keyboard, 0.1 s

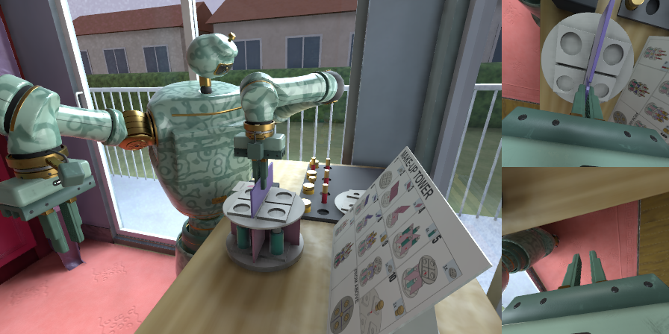R -306 257 356, 0 100 0, -32 0 -95, 17. L 14 274 581, 0 100 0, 95 0 -31, 4. Base. Camera 469, -1 37 93, 100 4 0

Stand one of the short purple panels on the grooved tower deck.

L> f3 w1 x4
